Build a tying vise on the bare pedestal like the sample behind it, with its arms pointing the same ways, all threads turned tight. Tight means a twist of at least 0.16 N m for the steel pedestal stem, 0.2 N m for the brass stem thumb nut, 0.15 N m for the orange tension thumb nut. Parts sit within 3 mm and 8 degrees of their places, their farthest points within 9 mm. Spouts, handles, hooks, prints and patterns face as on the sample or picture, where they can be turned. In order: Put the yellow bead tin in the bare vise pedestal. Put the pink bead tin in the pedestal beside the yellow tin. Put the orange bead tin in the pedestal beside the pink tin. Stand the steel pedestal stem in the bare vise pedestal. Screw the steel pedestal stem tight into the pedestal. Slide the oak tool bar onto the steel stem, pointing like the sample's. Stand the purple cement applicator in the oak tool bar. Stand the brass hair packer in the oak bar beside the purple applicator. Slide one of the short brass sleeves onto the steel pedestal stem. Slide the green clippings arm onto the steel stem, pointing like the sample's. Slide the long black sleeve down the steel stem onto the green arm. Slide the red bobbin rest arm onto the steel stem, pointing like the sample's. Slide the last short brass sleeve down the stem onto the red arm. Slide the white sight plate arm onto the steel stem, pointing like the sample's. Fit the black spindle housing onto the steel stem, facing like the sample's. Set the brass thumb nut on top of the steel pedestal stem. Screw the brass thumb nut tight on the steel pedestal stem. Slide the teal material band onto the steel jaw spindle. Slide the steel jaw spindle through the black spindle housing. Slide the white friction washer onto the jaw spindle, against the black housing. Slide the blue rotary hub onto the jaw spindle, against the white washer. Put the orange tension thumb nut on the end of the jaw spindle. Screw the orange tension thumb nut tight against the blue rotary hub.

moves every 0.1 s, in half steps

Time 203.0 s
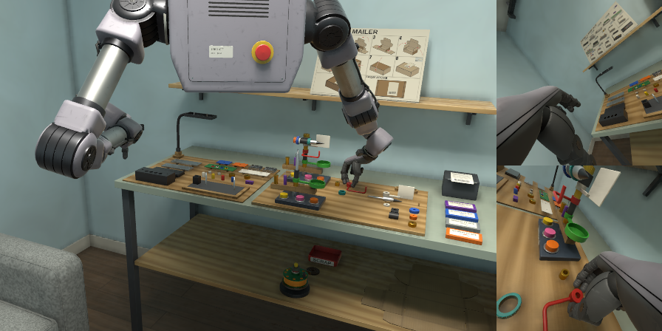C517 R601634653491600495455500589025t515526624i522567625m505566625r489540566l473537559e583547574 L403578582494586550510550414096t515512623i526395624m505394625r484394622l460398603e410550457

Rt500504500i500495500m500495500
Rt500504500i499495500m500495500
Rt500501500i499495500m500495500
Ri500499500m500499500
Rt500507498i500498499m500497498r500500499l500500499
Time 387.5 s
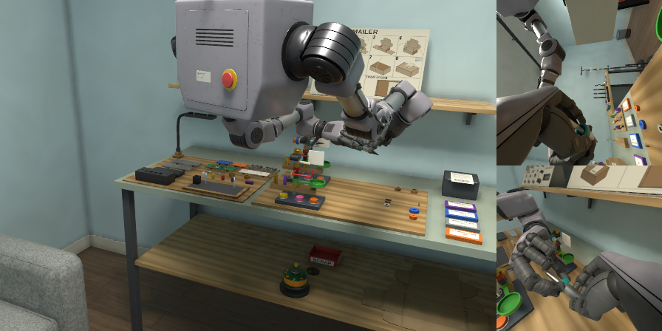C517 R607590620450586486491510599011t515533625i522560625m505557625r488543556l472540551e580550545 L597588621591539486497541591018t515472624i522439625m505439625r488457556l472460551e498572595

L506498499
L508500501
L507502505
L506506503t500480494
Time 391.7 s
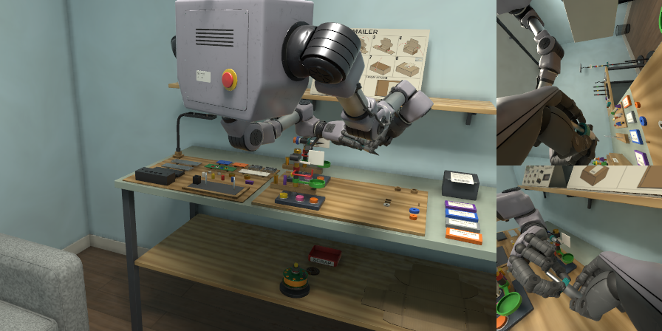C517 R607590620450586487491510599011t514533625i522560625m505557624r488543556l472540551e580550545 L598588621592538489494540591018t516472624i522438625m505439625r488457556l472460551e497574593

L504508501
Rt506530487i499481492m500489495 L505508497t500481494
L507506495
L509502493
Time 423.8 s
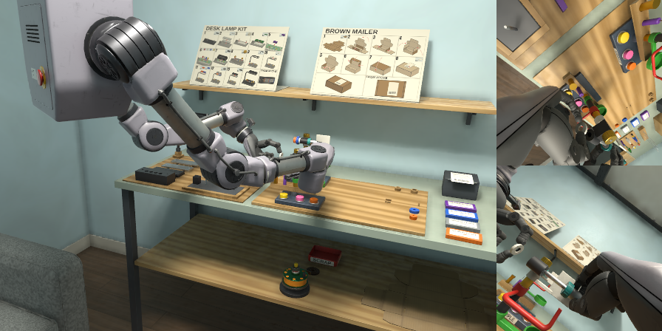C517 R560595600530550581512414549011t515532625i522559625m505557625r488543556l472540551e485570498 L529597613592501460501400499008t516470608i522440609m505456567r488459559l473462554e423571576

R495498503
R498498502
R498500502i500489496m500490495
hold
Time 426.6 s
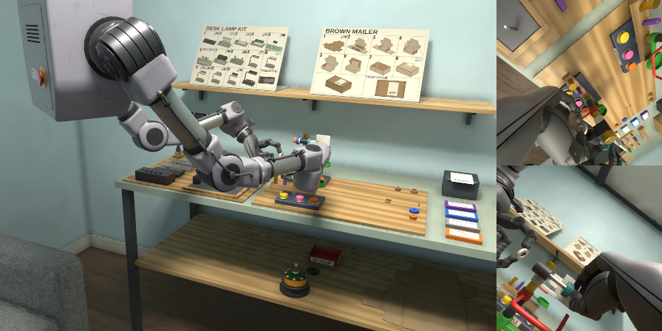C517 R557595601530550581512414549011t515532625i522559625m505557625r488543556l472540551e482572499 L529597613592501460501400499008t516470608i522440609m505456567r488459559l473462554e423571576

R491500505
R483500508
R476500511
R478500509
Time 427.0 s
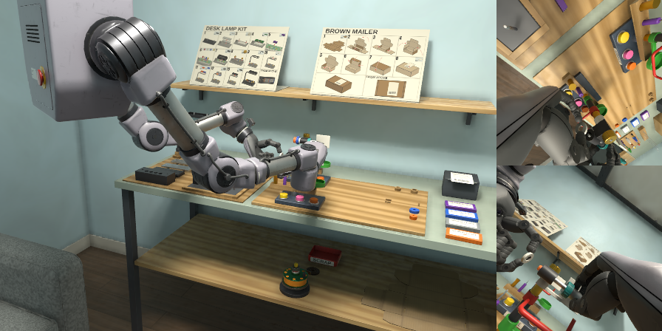C517 R554595602530550581512414549011t514532625i522559625m505557625r488543556l472540551e480573499 L529597613592501460501400499008t516470608i522440609m505456567r488459559l473462554e423571576

R478498511502500500500
R476498511
R478500511
R486500510
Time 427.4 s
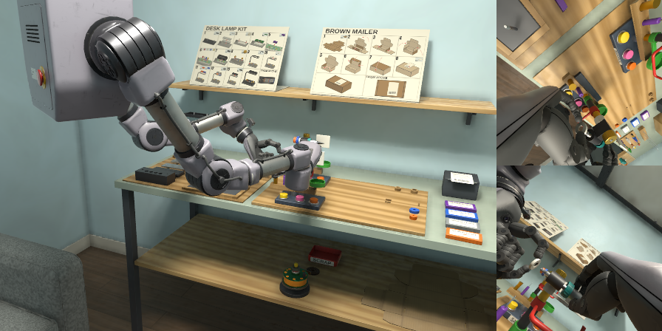C517 R550595604530550581513413548011t514532625i522559625m505557625r488543556l472540551e476575500 L529597613592501460501400499008t516470608i522440609m505456567r488459559l473462554e423571576

R493498507
R493498507
hold
hold
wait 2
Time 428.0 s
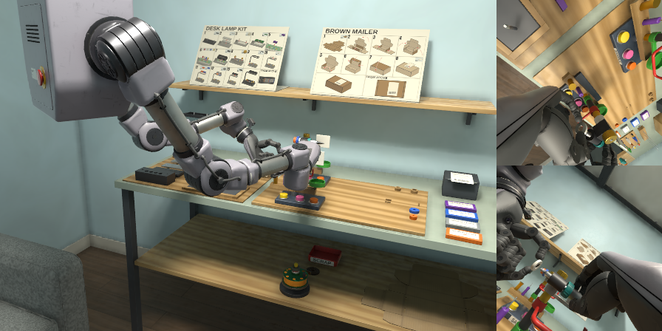C517 R549595604530550581512413549011t514531625i522559625m505557625r488543556l472540551e475575500 L529597613592501460501400499008t516470608i522440609m505456567r488459559l473462554e423571576

hold
hold
hold
R495500503
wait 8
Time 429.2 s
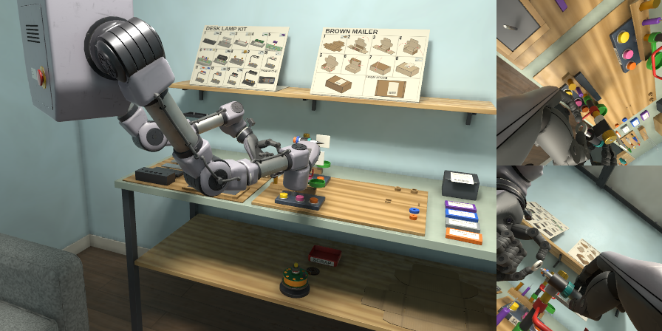C517 R549595604530550581512413548011t515532625i522559625m505557625r488543556l472540551e475575500 L529597613592501460501400499008t516470608i522440609m505456567r488459559l473462554e423571576

L502500498497498493500
Rt505524492m500492496 L507502495495494489500
L507502495495494491500
L507500495
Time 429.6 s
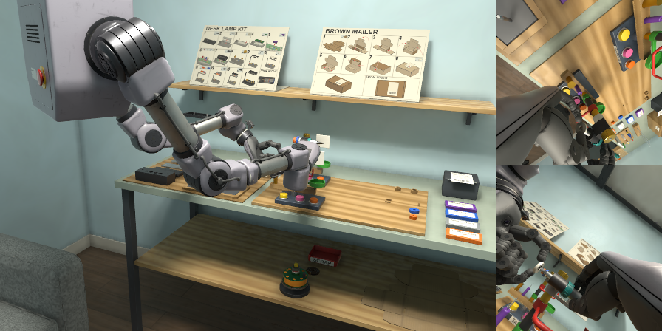C517 R549595604530550581512413548011t515532625i522559625m505557625r488543556l472540551e475575500 L530597612593496463496400502008t516470608i522440609m505456567r488459559l473462554e422572575

L506500499
L506500499500500498500
hold
L502500500
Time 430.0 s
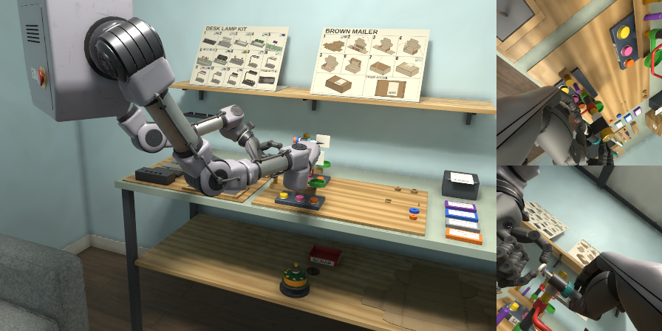C517 R549595604530550581512413548011t515531625i522559625m505557624r488543556l472540551e475575500 L531597612593494463495400502008t516470608i522440609m505456567r488459559l473462554e422572574

hold
hold
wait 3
L502498500500496502500
L504498499500494502500
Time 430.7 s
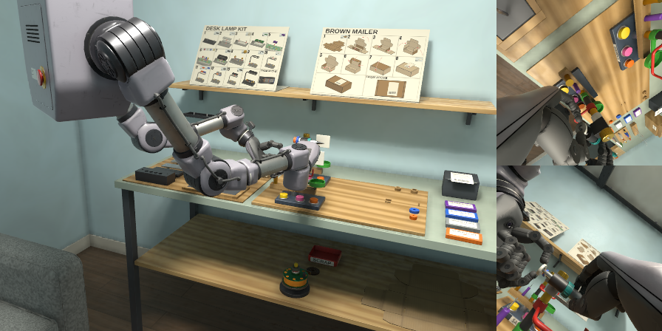C517 R549595604530550581512413548011t515532625i522559625m505557624r488543556l472540551e475575500 L531597612593495465495400502008t516470608i522440609m505456567r488459559l473462554e423572574

L507498497502492502500
L506498499502494500500
L506498499500496500500
hold
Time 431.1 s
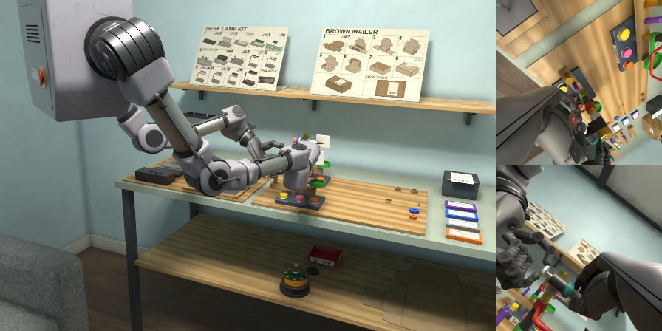C517 R549595604530550581512413548011t515531625i522559625m505557624r488543556l472540551e475575500 L533596611595496468496400501008t516470608i522440609m505456567r488459559l473462554e423572572

hold
L502500502
Rt503524491i500490496
L502502500
L502500498
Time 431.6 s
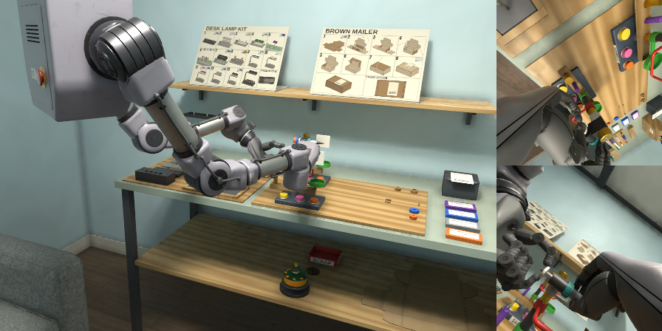C517 R549595604530550581512413548011t515532625i522559624m505557624r488543556l472540551e475575500 L533597611595496468496400501008t516470608i522440609m505456567r488459559l473462554e424572572

hold
hold
L502498502
hold
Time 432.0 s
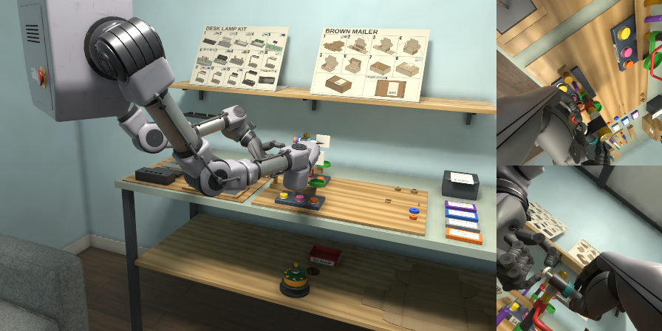C517 R549595604530550581512413548011t515532625i522559624m505557624r488543556l472540551e475575500 L533596611595496468496400501008t516470608i522440609m505456567r488459559l473462554e424571572

hold
L502500500
hold
hold
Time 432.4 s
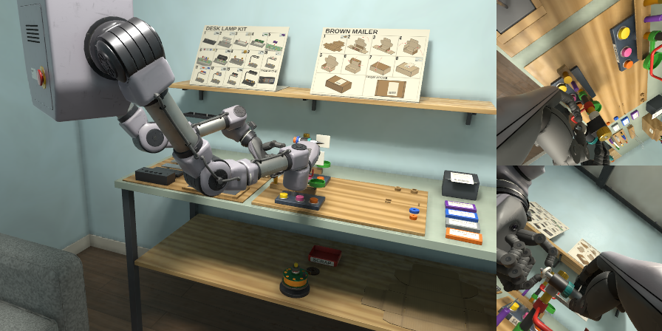C517 R549595604530550581512413548011t515532625i522559624m505557624r488543556l472540551e475575500 L534596611595496468496400501008t516470608i522440610m505456567r488459559l473462554e424571572

L500500500
hold
L500500500
hold
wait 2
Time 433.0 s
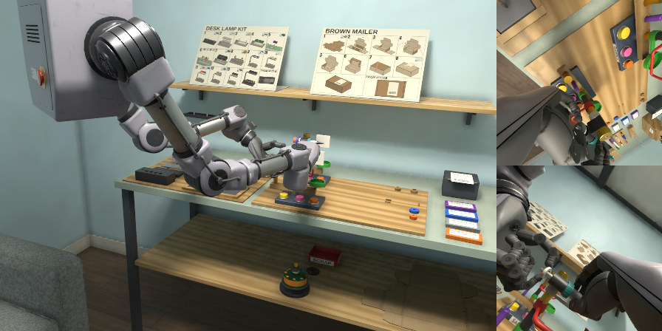C517 R549595604530550581512413548011t515532625i522559624m505557624r488543556l472540551e475575500 L534596611595496468496400501008t516470608i522440610m505456567r488459559l473462554e424571572

L495500503
L491500505
L493498503
hold
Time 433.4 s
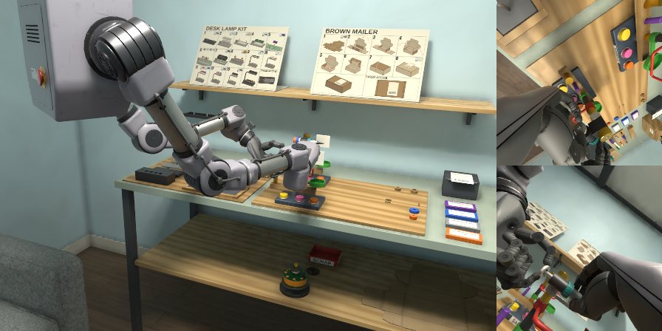C517 R549595604530550581512413548011t515532625i522559624m505557624r488543556l472540551e475575500 L533596611595496468496400501008t516470608i522440610m505456567r488459559l473462554e423572572

L502498500
L504502503
hold
L500502500
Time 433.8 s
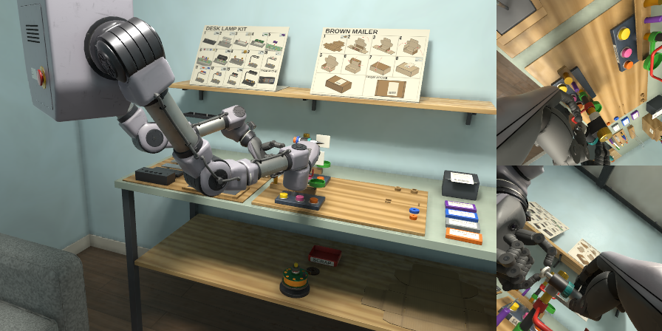C517 R549595604530550581512413548011t515532625i522559624m505557624r488543556l472540551e475575500 L533597611595496468496400501008t516470608i522440610m505456567r488459559l473462554e424571572

L500500498
L500498498
hold
L502498500
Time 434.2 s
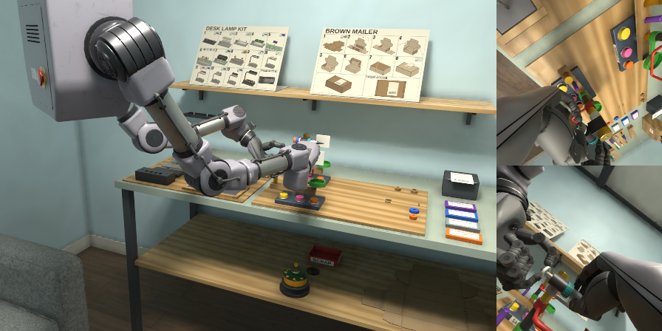C517 R549595604530550581512413548011t515532625i522559624m505557624r488543556l472540551e475575500 L533596611595496468496400501008t516470608i522440610m505456567r488459559l473462554e424572571

hold
L504500503
hold
L500500500
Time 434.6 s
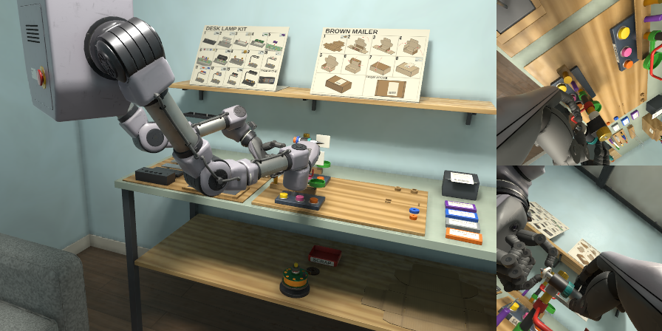C517 R549595604530550581512413548011t515532625i522559624m505557624r488543556l472540551e475575500 L534596611595495468496400501008t516470608i522440610m505456567r488459559l473462554e424571572

hold
hold
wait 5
L504500499
L510500497
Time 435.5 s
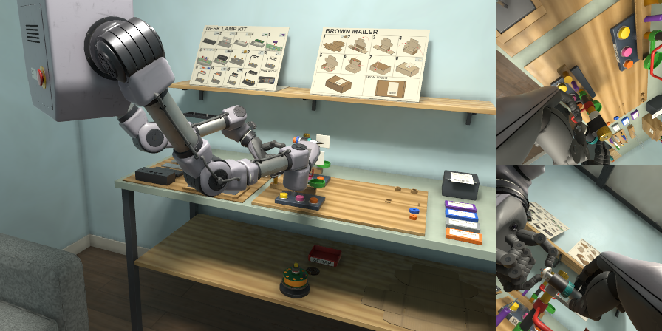C517 R549595604530550581512413548011t515532625i522559624m505557624r488543556l472540551e475575500 L534596611595496468496400501008t516470608i522440610m505456567r488459559l473462554e424571572

L513500496
L510498497
L506500499
L502500500
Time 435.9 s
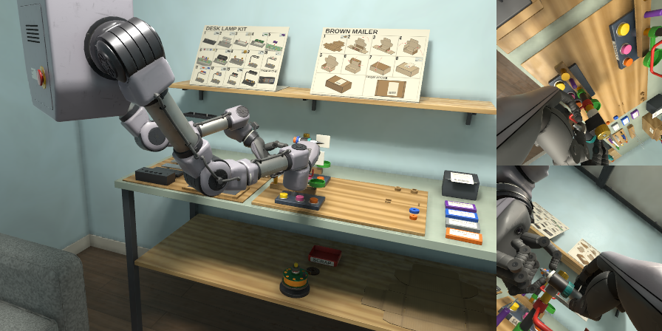C517 R549595604530550581512413548011t515532625i522559624m505557624r488543556l472540551e475575500 L536596610595496468496400501008t516470608i522440610m505456567r488459559l473462554e426570572

L500500500
hold
Rt504518494i500493498m500494498 Li500503500
Rt501506498i500498499m500498499 Lt500499500i500501500
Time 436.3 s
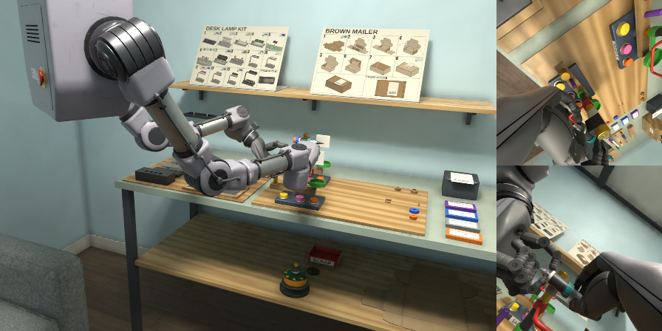C517 R549595604530550581512413548012t515532625i522559624m505557625r488543556l472540551e475575500 L536596610595496468496400501008t516470608i522440610m505456567r488459559l473462554e426570571

Rt500499500i500501500m500501500 Lt500501500i500499500
hold
Ri500501500m500501500 Lt500502500i500498500
Rt500500499i500501500m500501500 Lt500504500i501495500m500500503r500501503l500501502
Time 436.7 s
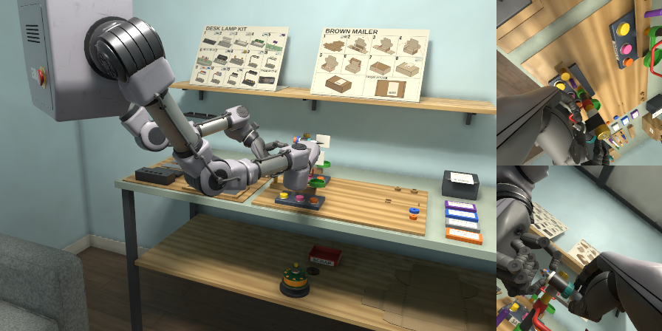C517 R549595604530550582512413548015t514529625i522561624m505558625r488543556l472540551e475575500 L536596610595496468496400501009t516471608i522439610m505456567r488459559l473462554e426570571

Rt500498500i500504500m500503500 Lt500507501i501492500m500500505r500501505l500501504
Rt500494499i501509500m500508500r500499503l500499502 Lt500505500m500500506r500501505l500501504
Rt501492499i501513500m500510500r500498506l501498505 Lt500502500l500500503
Rt501495500i501508501m500508501r500497507l501498507 Lm500500503r500500502l500500502
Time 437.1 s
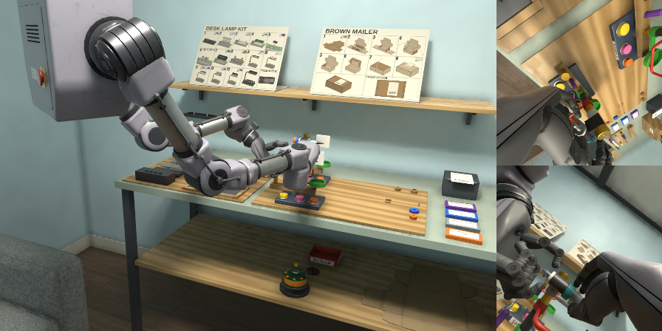C517 R549595604529550582512413548029t515524624i522569624m505566625r488541559l473539553e475575500 L536596610595496468496400501019t516477609i523431610m505457573r489460564l473463558e426570571

Rt500499500i500502501r500499506l500499505
Ri500498500r500500504l500500504 Lr500500501
Ri500498500m500501500
Rt500501500
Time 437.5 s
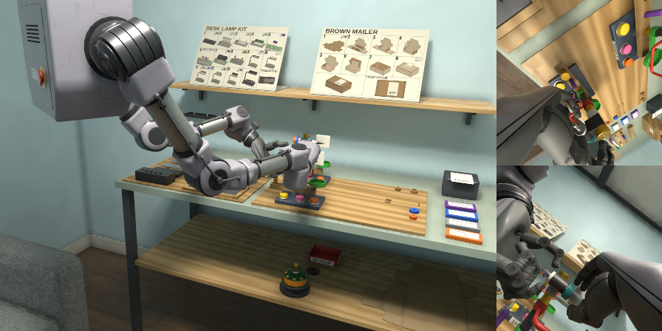C517 R549595604530550582512413548033t515523624i523571625m505570625r489540565l473538559e475575500 L536596610595496468496400501018t516477609i523431610m505457574r489460566l473463559e426570571

Rr500500501
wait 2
R496494487 L487500504
R492486475 L472500510502502500500
R488486454 L459500518512512498500
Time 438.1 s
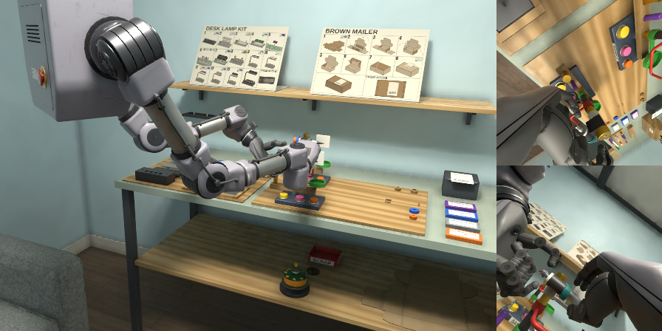C517 R548594602530550582512413548032t515523624i523571625m505570625r489540566l473538559e472577498 L533596611595496468496400501018t516477609i523431610m505457574r489460566l473463559e424571572

R489488436 L458496526525524496500
R494500418 L464486539539538494500
R499512409 L469478548550548491500
R502516419 L472472553554552490500
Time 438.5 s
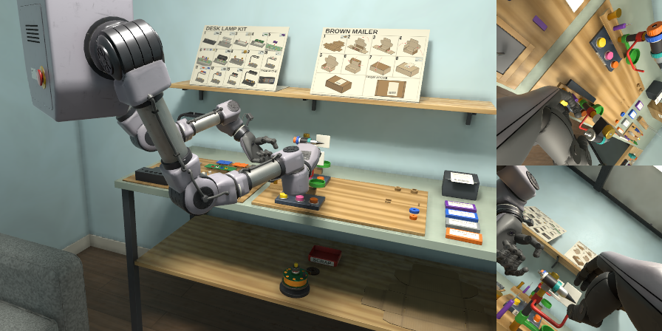C517 R546594586530550581513414549032t515523624i523571625m505570625r489540566l473538559e468583485 L525594618584503445488403477018t516477609i523431610m505457574r489460566l473463559e421571581

R502510442 L474472551554554490500
R501506468 L474470553556554490500
L474470551556552490500
L477468547556554490500
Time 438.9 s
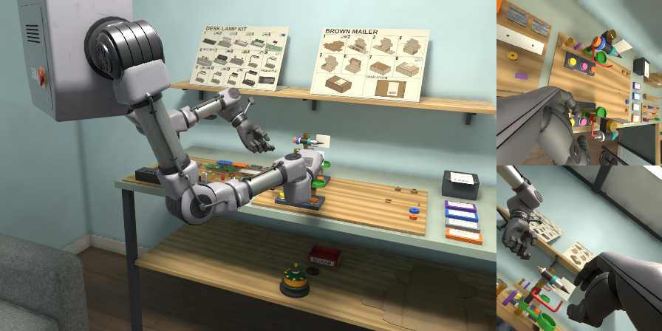C517 R547595578530550582512413548032t515523624i523571625m505570625r489540566l473538559e467584477 L519589627559524423467420449018t516477609i523431610m505457574r489460566l473463559e423564593

L477470545556554492500
L483474536550548493500
L488482525539538494500
L494490511523522495500
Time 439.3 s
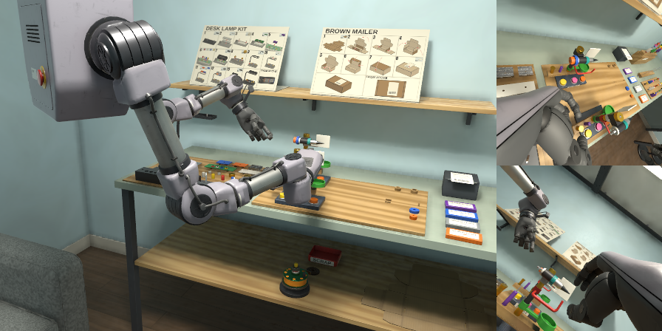C517 R547595578530550582512413548032t515523624i523571625m505570625r489540566l473538559e467584477 L514585635534550420444442440018t516477609i523431610m505457574r489460566l473463559e426556600

hold
hold
hold
hold
hold
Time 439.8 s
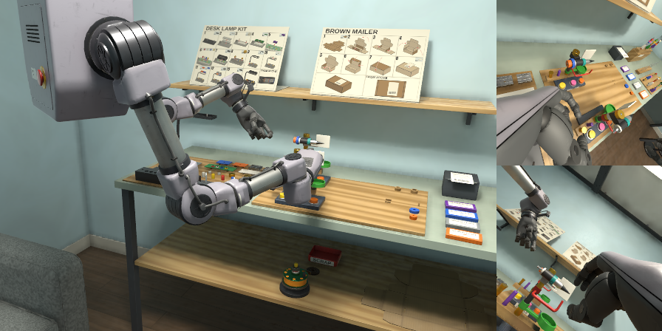C517 R547595578530550582512413548032t515523624i523571625m505570625r489540566l473538559e467584477 L513584635532553421442445440018t516477609i523431610m505457574r489460566l473463559e426556600

L502500498
hold
hold
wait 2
Lt500502503i500496505m500500504
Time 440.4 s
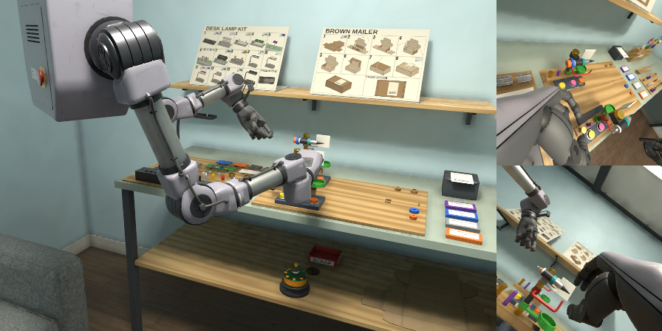C517 R547595578530550582512413548032t515523624i523571625m505570625r489540566l473538559e467584477 L514584635532553421442445440019t516477609i523430610m505457574r489460566l473463559e426556600

Lt499511512i501485514m500495523
Lt499525515i502472515m500471544
Lt500530510i502473508m500446543
Lt501522503i502481500m500449525
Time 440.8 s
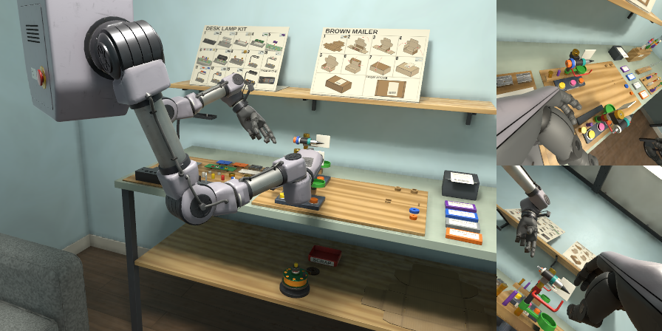C517 R547595578530550582512413548032t515523624i523571625m505570625r489540566l473538559e467584477 L514584635532553421442445440081t515505624i525399626m505418624r489460566l473463559e426556600

Lm500464506
Lt500505499
hold
Lm500498500
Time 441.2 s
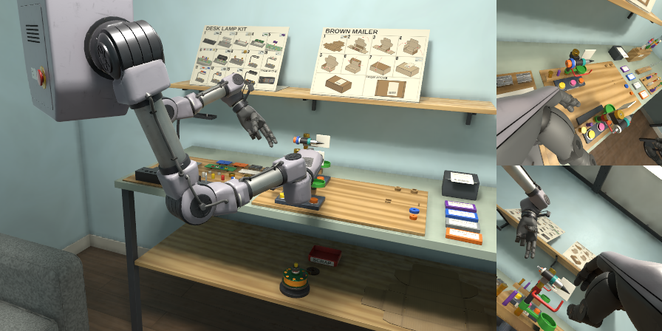C517 R547595578530550582512413548032t515523624i523571625m505570625r489540566l473538559e467584477 L514584635532553421442445440096t515512623i526394624m505394625r489460566l473463559e426556600

B502498499
B507494498
L502500500 B515488496
B523481494
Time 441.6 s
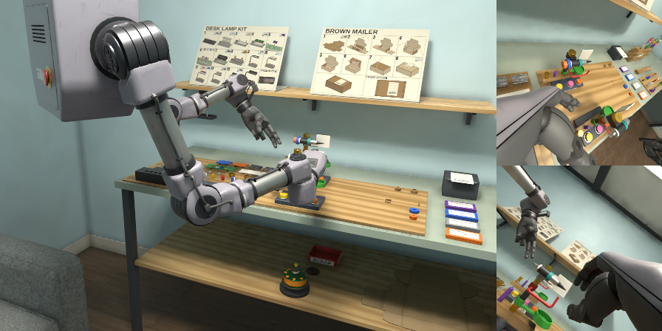C517 R552595576530550581513413548032t515523624i523571625m505570625r489540566l473538559e471584477 L519585634531553421441445441096t515513623i526394624m505394625r489460566l473463559e430556600

B530475491
B535471489
B541466488
B546462487
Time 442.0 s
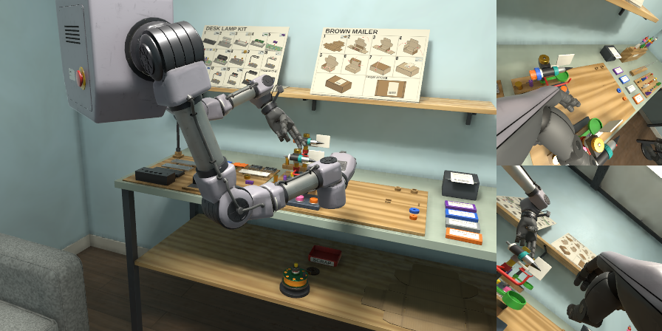C517 R574595570533550580514413548032t515523624i523571625m505570625r489540566l473538559e489584474 L544585629528553420439445442096t515513623i526394624m505394625r489460566l473463559e452556598

B549459486
B552456484
B555453484
B556453484
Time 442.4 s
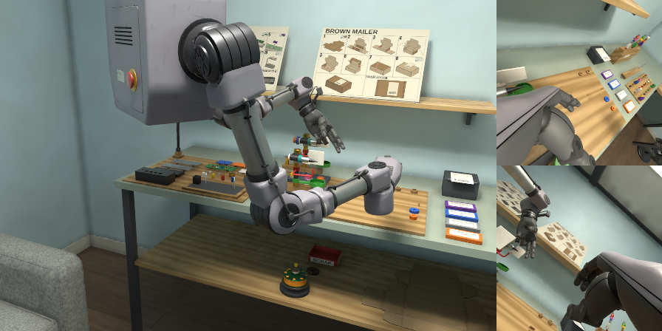C517 R606595560536550579516413547032t515523624i523571625m505570625r489540566l473538559e515584468 L579584621525552419437445445096t515513623i526394624m505394625r489460566l473463559e484556594

B555454484
B553455484
B551457485
B549459485
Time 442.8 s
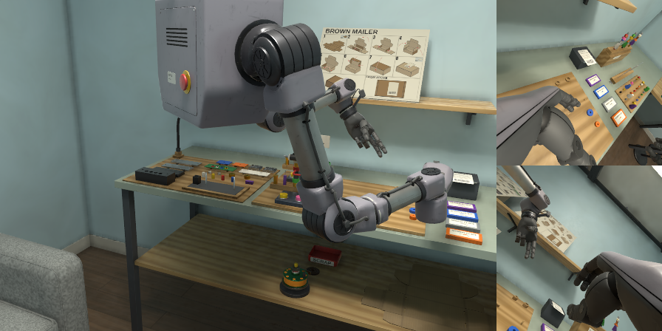C517 R638595549540550577519413546032t515523624i523571625m505570625r489540566l473538559e543584461 L613585610521552418434445448096t515513623i526394624m505394625r489460566l473463559e518556588

B544463487
B539467488
B533472490
B527478492
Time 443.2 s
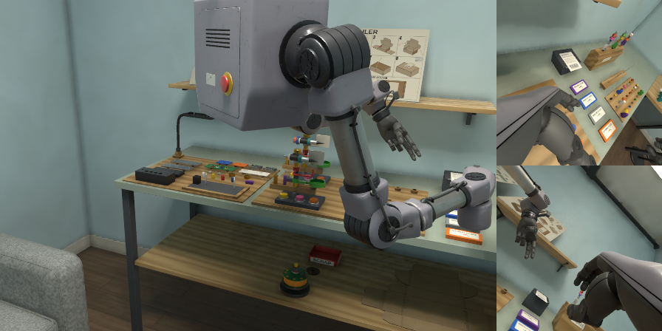C517 R660595540542550576520413546032t515523624i523571625m505570625r489540566l473538559e563584455 L637584602518553417433445451096t515513623i526394624m505394625r489460566l473463559e542556582

B521483494
B513489496
hold
hold
